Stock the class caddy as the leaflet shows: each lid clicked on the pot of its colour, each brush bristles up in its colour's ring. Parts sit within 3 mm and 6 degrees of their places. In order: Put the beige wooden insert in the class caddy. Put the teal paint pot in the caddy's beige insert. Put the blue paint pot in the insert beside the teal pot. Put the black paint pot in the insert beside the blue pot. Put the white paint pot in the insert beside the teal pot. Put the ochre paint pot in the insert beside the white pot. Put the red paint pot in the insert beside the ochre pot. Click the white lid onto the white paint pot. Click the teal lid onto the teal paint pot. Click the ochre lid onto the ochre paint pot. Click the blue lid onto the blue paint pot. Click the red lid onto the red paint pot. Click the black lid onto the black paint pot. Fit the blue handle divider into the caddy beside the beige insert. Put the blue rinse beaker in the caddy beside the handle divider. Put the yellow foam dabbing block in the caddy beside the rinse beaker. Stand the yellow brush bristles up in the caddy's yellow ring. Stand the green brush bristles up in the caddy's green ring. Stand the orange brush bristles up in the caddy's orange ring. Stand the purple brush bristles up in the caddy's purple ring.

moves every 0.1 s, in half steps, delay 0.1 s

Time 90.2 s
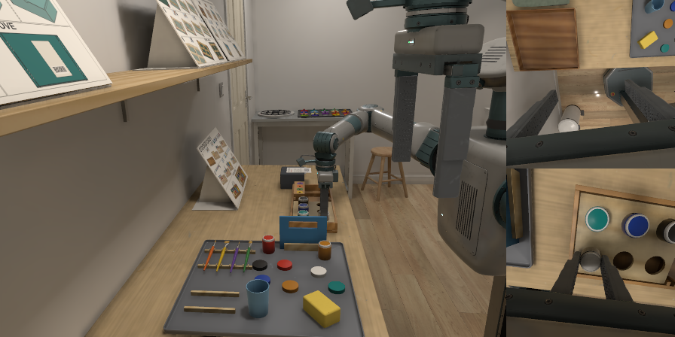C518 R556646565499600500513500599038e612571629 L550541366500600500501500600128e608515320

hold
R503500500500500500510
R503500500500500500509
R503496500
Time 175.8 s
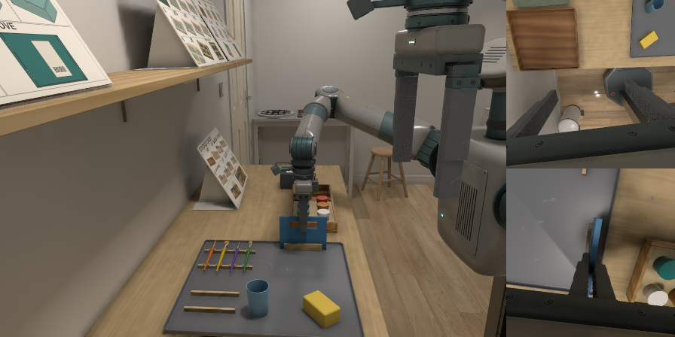C518 R533640527500600500510500599007e566549602 L550541366500600500501500600128e608515320

R501470502
R501438502
R502394506
R507368518e543446512
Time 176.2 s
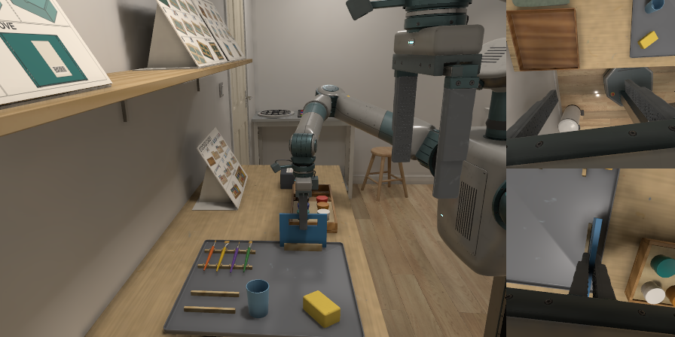C518 R533636527500600500510500599007e567548602 L550542366500600500501500600128e608515320

R517378563e577464541
R529408613e609498571
R538444652500502500500e630538591
R543468671e638562592
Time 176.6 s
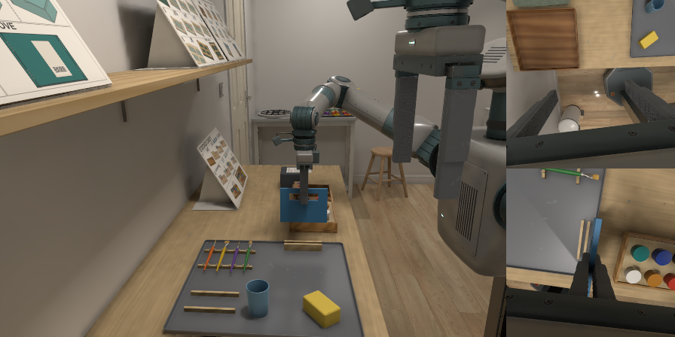C518 R535617535500600500510500599007e578542609 L550542366500600500501500600128e608515320

R545486677e638576582
R545494677
R546500676
R545504674
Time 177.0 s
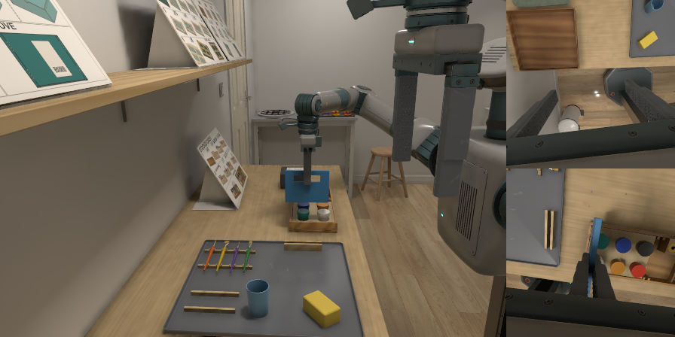C518 R541613564499600499511501599007e602554624 L550541367500600500501500600128e608515320

R546512671
R543520668503502497500
R541540657
R536558638
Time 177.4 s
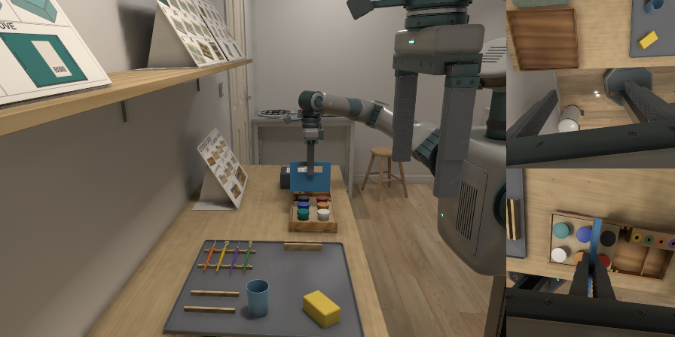C518 R548614592500600499511501599007e621569630 L550541367500600500501500600128e608515320

R527572594
R516572551
R506552521
R502526506
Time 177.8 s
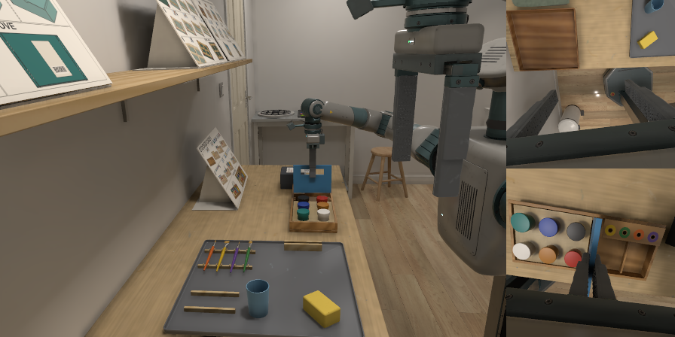C518 R552625610501600499512501599007e631579631 L550541367500600500501500600128e608515320

R501508502501500502500
hold
hold
hold
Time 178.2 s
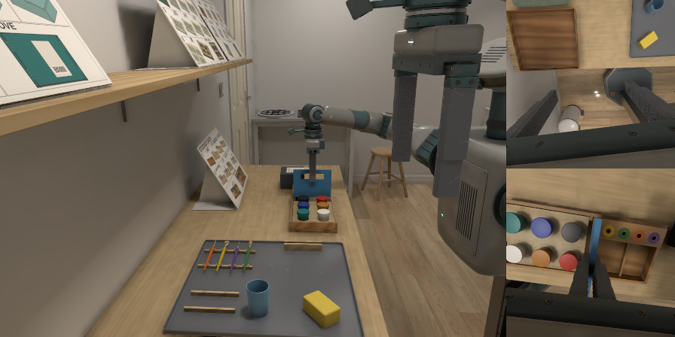C518 R552629611500600500512500599007e633580631 L550541367500600500501500600128e608515320

hold
hold
R502496496
hold
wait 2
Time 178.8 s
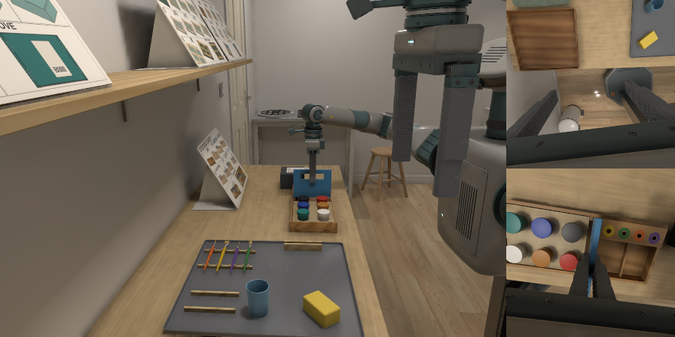C518 R552628611500600500512500599007e633580631 L550541367500600500501500600128e608515320

hold
R503498497
R505500496
R505506496
R503514497
R503528500
R503538500
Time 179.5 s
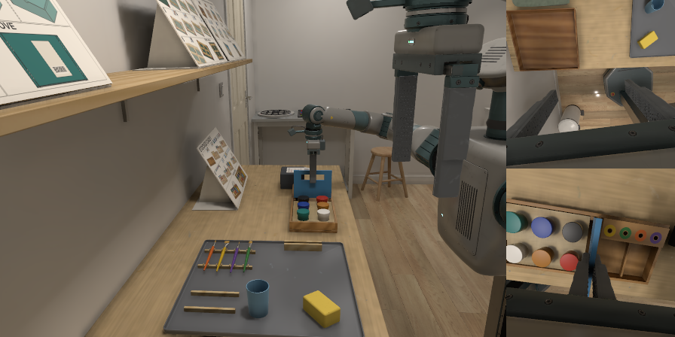C518 R553630610500600500512500599007e633580631 L550541367500600500501500600128e608515320

R502540499e506514498
R502534499
R502520499
hold
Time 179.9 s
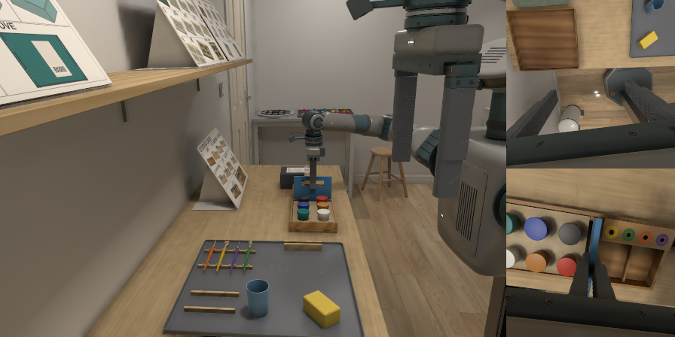C518 R553636611500600500512500599007e634582631 L550541367500600500501500600128e608515320

hold
hold
R502498499501500502515
hold
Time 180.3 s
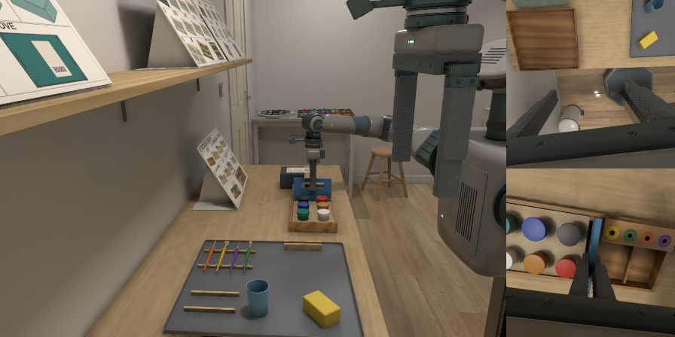C518 R553637611500600500512500599007e634582631 L550541367500600500501500600128e608515320

hold
hold
R503494497
R503470497
R502438499
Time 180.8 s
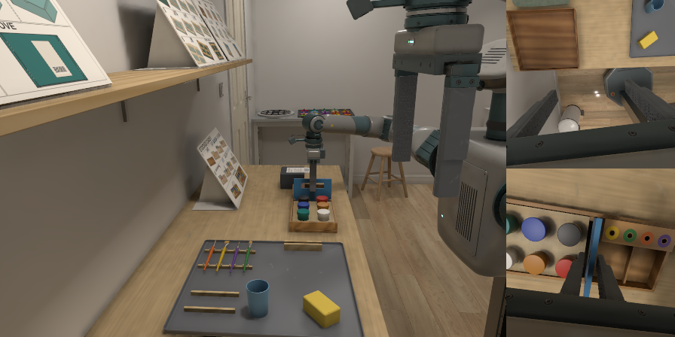C518 R553637611500600501512499599022e634582631 L550541367500600500501500600128e608515320

R498398491
R494374477500500500504
R479386432
R462414389499500498504e416420491
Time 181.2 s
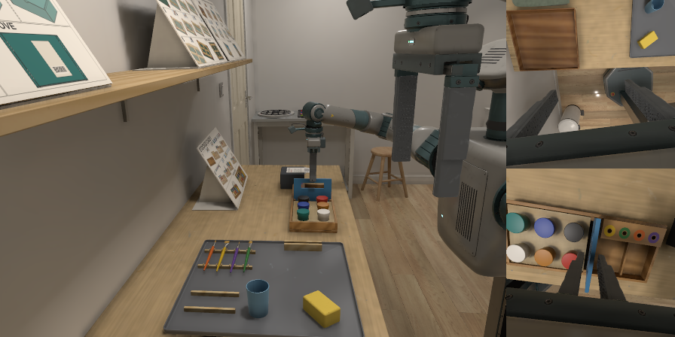C518 R552624609499600500512500599026e632579631 L550541367500600500501500600128e608515320

R449446354499498498500e401406485
R445468339499498498504e390398475
R445484333e386400466
R446492331500498500504e376402454
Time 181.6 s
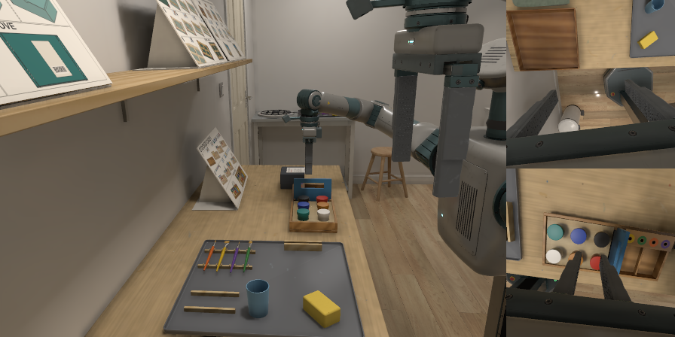C518 R545612589500600501511499599034e617565629 L550541366500600500501500600128e608515320

R444496329e368408442
R442498329497498500504e363414428
R442500329e361422417
R442502329496498501504e364428404
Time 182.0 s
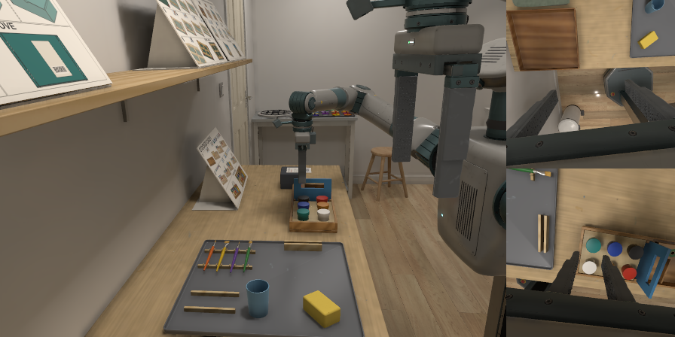C518 R535611561500600502511498599042e595549620 L550541366500600500501500600128e608515320

R442502329
R442500329498496501504
R442500329
R443500330498498501504e381464365
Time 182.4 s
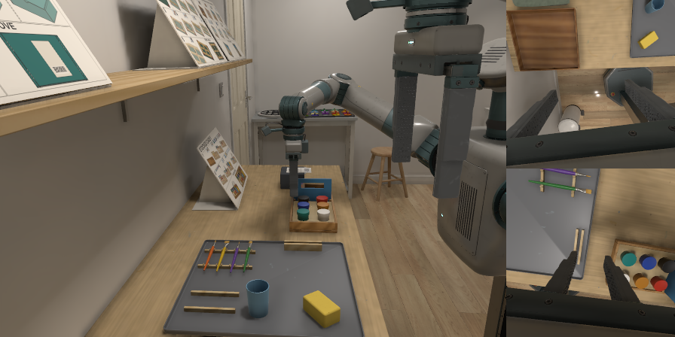C518 R525611534500600501509499600050e573538603 L550542366500600500501500600128e608515320

R443502330496498501500e391470359
R441500332497498503504
R440502330
R441502332498498501504
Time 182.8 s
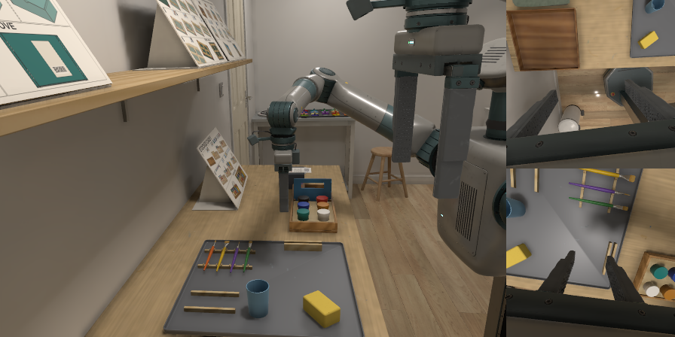C518 R516611506501600501508499600058e554532580 L550542366500600500501500600128e608515320

R443510333
R442518336497498503503
R446534343497498503500e441528347
R447552355497498503500e449540354
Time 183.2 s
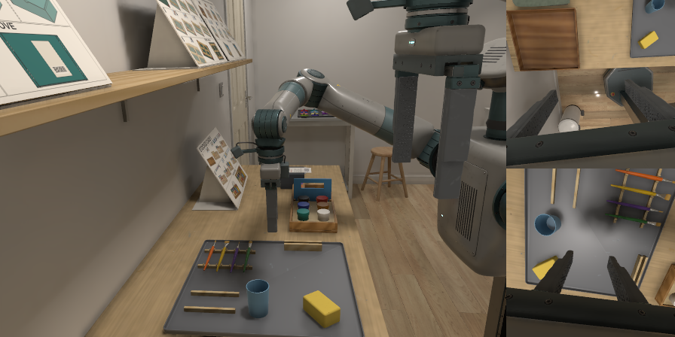C518 R506613478501600501507499600065e541532554 L550542366500600500501500600128e608515320

R455578374
R463596399
R474598433497498503500
R485586466497498503503
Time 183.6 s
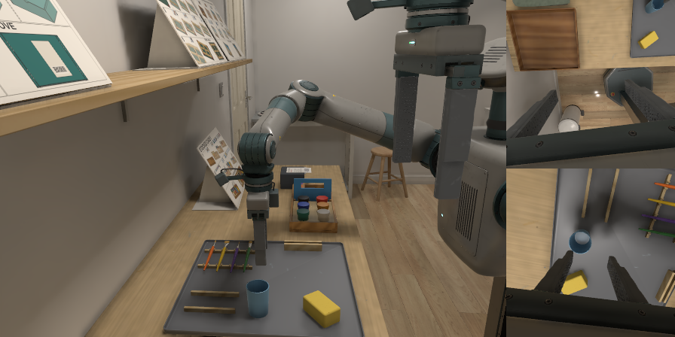C518 R498624456501600501506499600065e533539531 L550542366500600500501500600128e608515320

R494558487
hold
hold
hold
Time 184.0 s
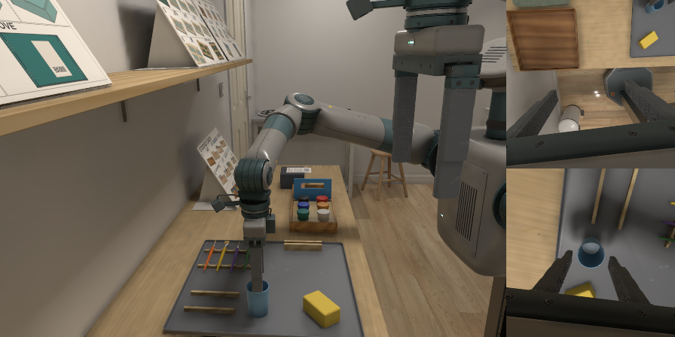C518 R496635451500600500506500600068e531547526 L550542366500600500501500600128e608514320

hold
hold
hold
hold
hold
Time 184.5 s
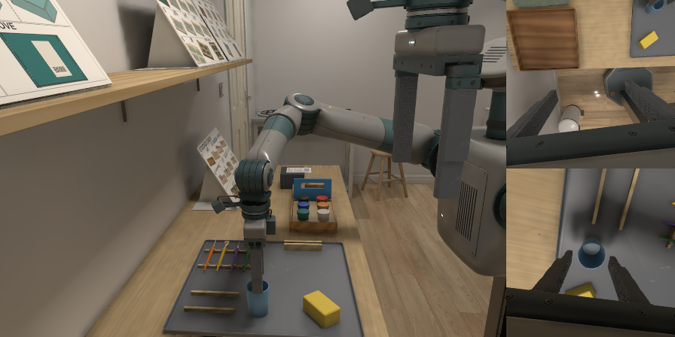C518 R496635451500600500505500600068e531547527 L550542366500600500501500600128e609515320

hold
R501498504
R502498506
hold
R503498503
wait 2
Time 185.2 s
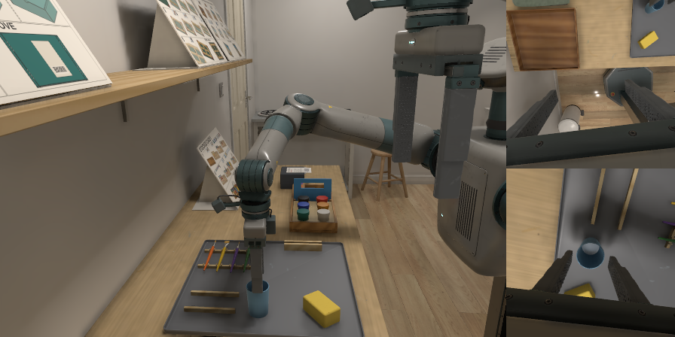C518 R496635451500600500506500600068e531547527 L550542366500600500501500600128e609515320

R500518500501500502500
R498538501
R498546501
R501538502
R501524502
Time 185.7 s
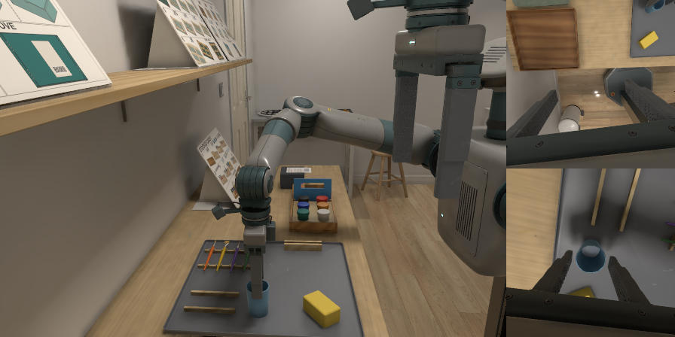C518 R496640451500600500505500600068e530549526 L550542366500600500501500600128e609515320

R504512502500500500482
hold
R501498502
hold
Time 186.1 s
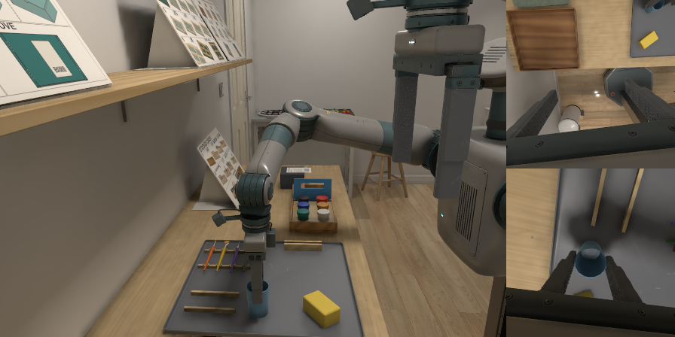C518 R496643451500600500506500600055e529551526 L550542366500600500501500600128e609515320

R501492502
R503468503
R503438510500498500500
R506406539500492500500
R511390571500484500500
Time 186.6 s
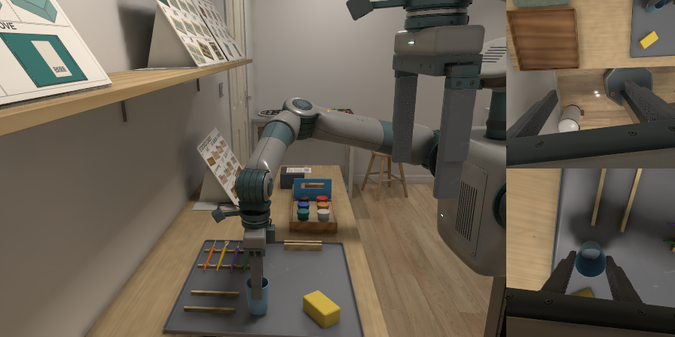C518 R496639451500600500505500600055e530549526 L550542366500600500501500600128e609515320

R515400611500474500500
R519426644502466499500e536460628
R521456666500462497500e541480647
R522478677500460497500
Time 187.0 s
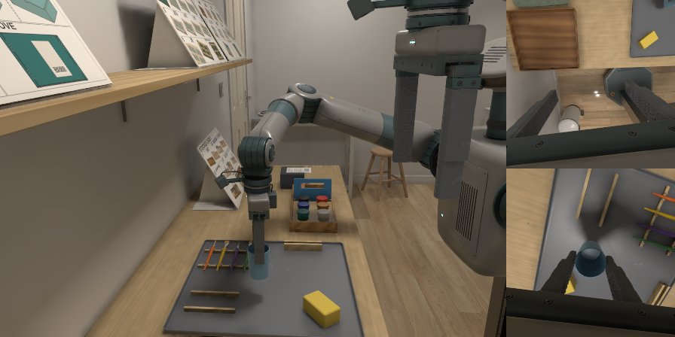C518 R497623467499600500493500600055e535540542 L550542366500600500501500600128e608515320

R523490679502458499500
R525496680502458499500
R525498680502458499500
R523500682502458499500e578526638
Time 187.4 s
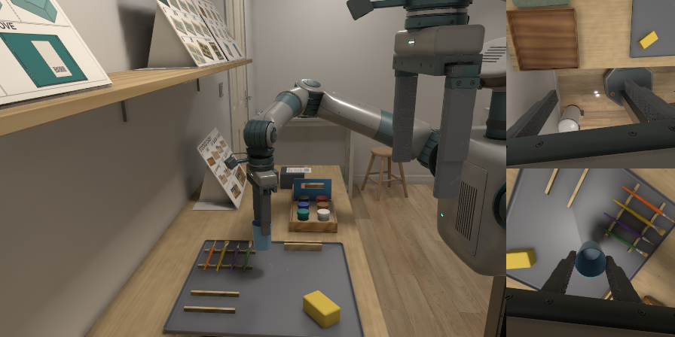C518 R500621496499600500469500595055e543540569 L550542366500600500501500600128e609515320

R522500680502458499500e583526628
R522498680502456499500e589528621
R522498680502458499500e594532614
R525500680502458499500e594540604
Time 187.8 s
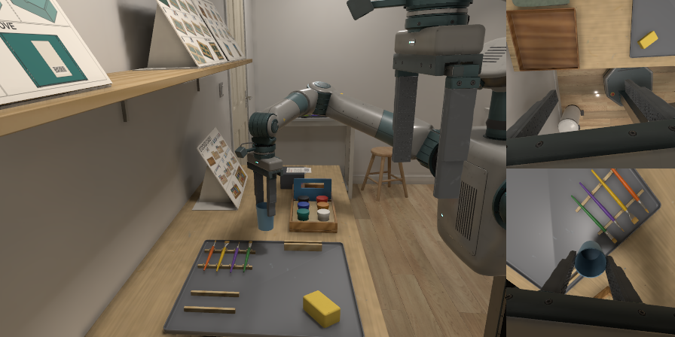C518 R504621525499600500447500585055e557544592 L550541366500600500501500600128e609515320

R523500679502458499500e597538594
R523498679502458499500e595536583
R522498677503458500500
R522498677503458500500
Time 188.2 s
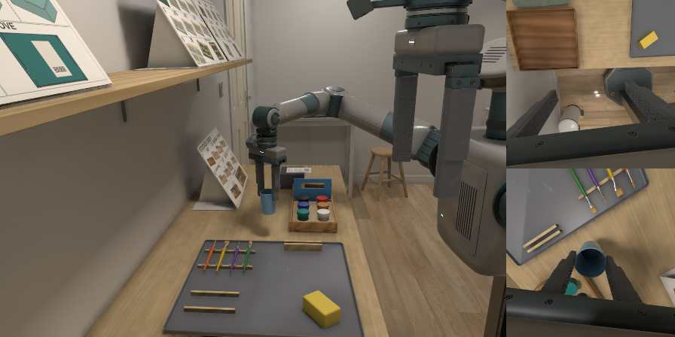C518 R507621555500600500428500570055e574551609 L550541366500600500501500600128e608515320

R522498680503458500500
R522498680502458499500
R523498679500458500500e571526538
R529498677503458500500
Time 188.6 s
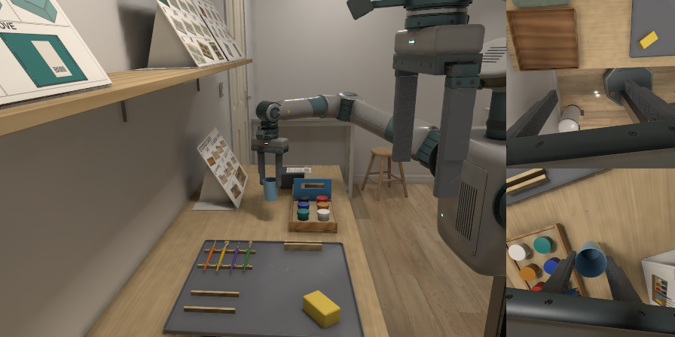C518 R510621585500600500413500550055e588558619 L550541366500600500501500600128e608515320

R544496673503458500500
R562498666503458500500
R591498642503462500500
R622500613503468500500
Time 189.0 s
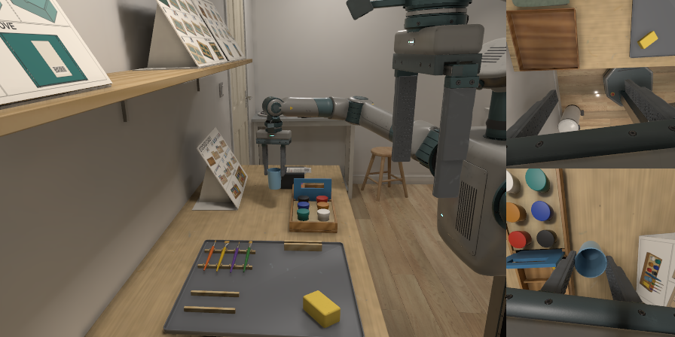C518 R516621614500600500404500528055e600562625 L550541366500600500501500600128e608515320

R649502560503478500500
R665506516
R667514484
R655526473e628578502
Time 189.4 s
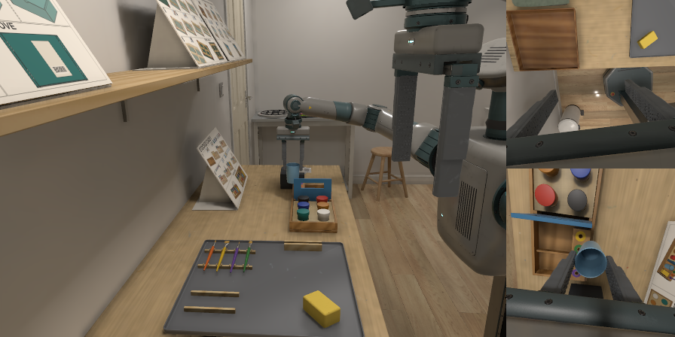C518 R538621628499600501401499513055e622573630 L550541367500600500501500600128e608515320

R612542474e596564498
R566552483497500497500e557548495
R528542490e526522497
R511524494
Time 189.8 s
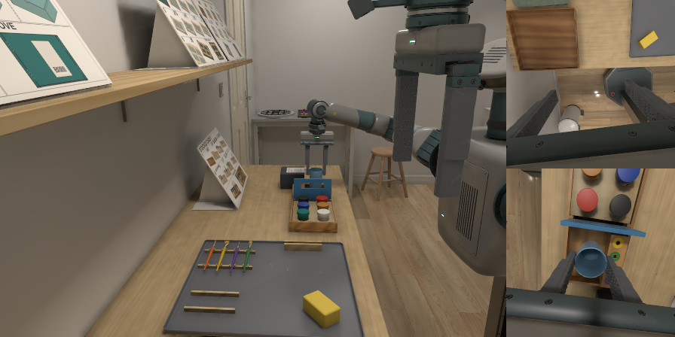C518 R559628625499600501401499513055e640584631 L550541367500600500501500600128e608515320

hold
hold
hold
hold
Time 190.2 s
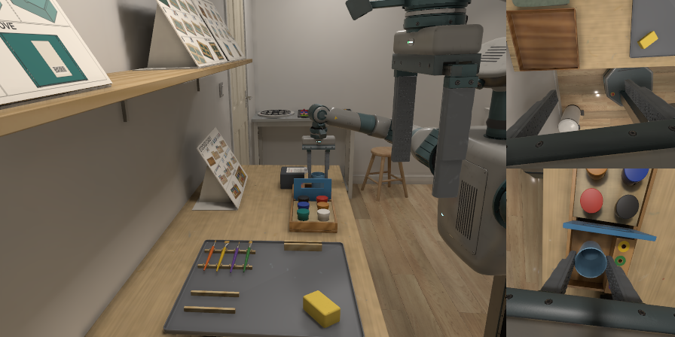C518 R560631624500600500401500513055e642585631 L550541367500600500501500600128e608515320

hold
hold
R500496497
hold
hold
R500498497
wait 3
R503522500
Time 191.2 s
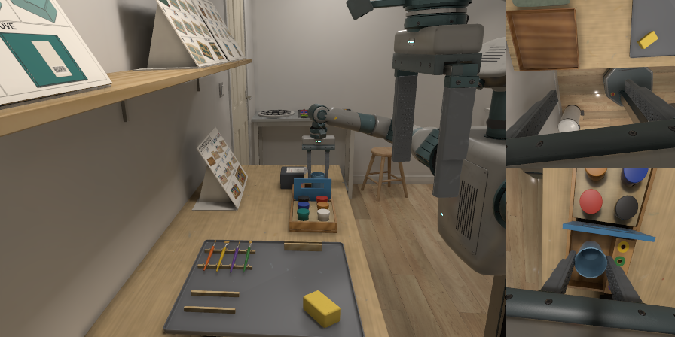C518 R560631624500600500401500513055e641585631 L550541367500600500501500600128e608515320

R501546502498500501500
R501560502
R501556502498500501500
R503536500
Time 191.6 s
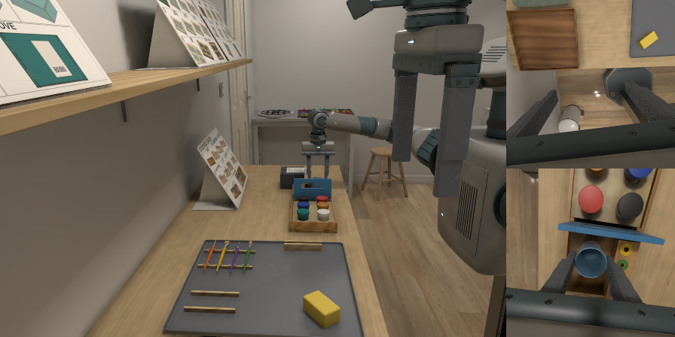C518 R559638624500600500401500513055e643586630 L550541367500600500501500600128e608515320

hold
hold
hold
hold
R502500499500500500511
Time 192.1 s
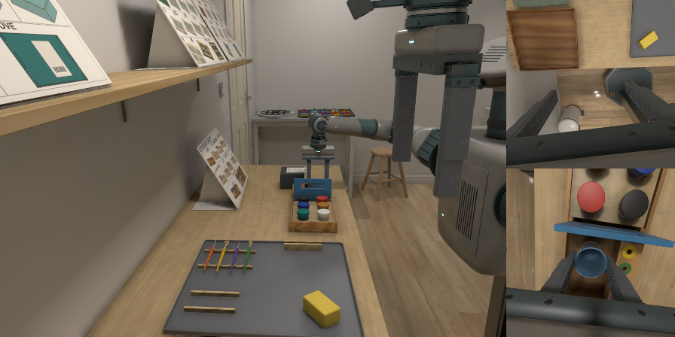C518 R560641624500600499401500513055e644586630 L550541366500600500501500600128e608515320

hold
hold
hold
R502494499
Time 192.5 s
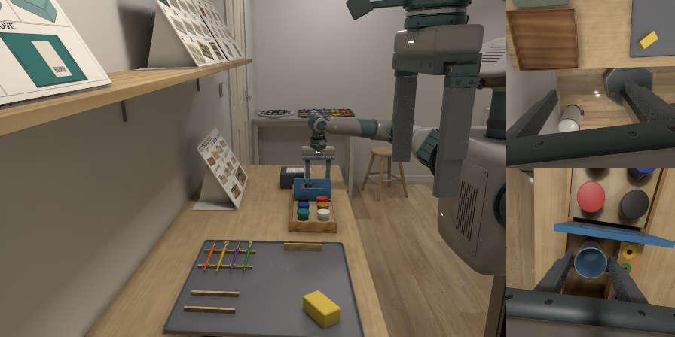C518 R560642624500600499401500513066e644586630 L550541367500600500501500600128e608515320

R502470499
R502440499
R499400493
R499376480500498500500e467482504
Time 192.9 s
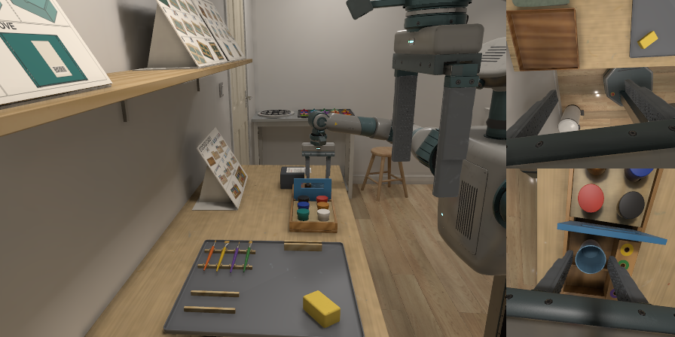C518 R560636624500600499401500513066e643586630 L550541367500600500501500600128e608515320

R494380438500494500500
R486404393500488500500
R481436356500484497500
R479462337500482497500
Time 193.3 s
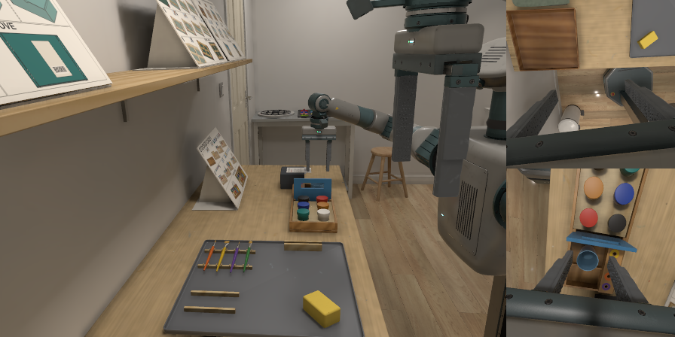C518 R558618613499600500400499509066e637582631 L550541367500600500501500600128e608515320

R477478328499482498500
R478490325499482498500
R478494325497482500500e398430485
R479498324497482500500e385424475
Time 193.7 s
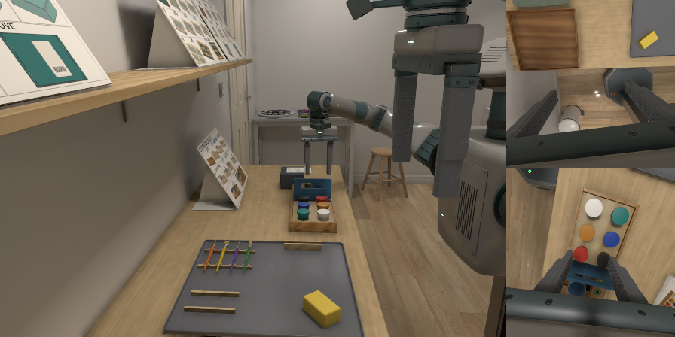C518 R554614586500600501400500498066e624572631 L550541366500600500501500600128e608515320

R479500324497482500500e376416464
R479500324497482500500e365414450
R478500323497482500500e355414435
R476500324497482500500e349420421
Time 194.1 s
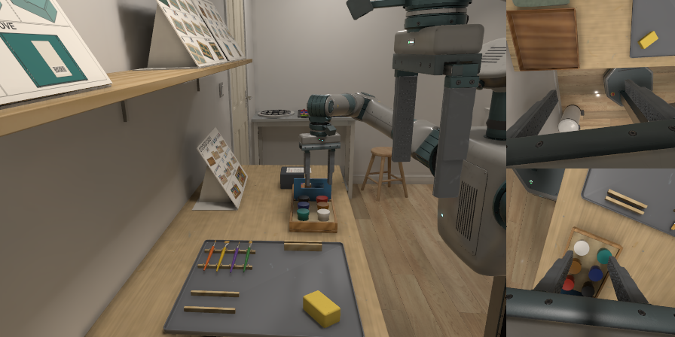C518 R550614557500600501401500488066e604559625 L550541366500600500501500600128e608515320

R476500324497482500500e348420404
R479502324497482500500e351428391
R479500324497482500500e354438376
R479500324497482500500e361446363
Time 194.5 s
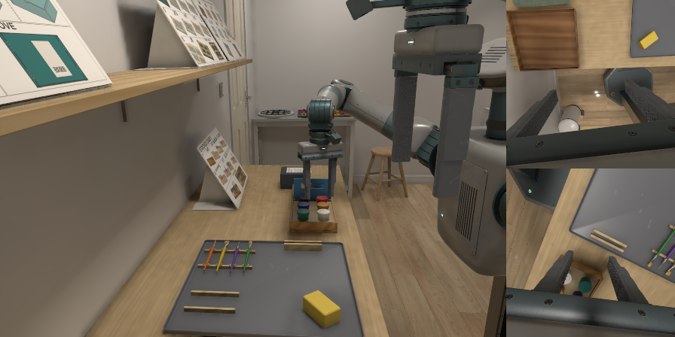C518 R546614529500600501402500478066e579545610 L550541366500600500501500600128e608515320

R476500324497482500500e371454352
R476502324497482500500e381462346
R476502324496482501500e395470338
R478502325496482501500e407480336
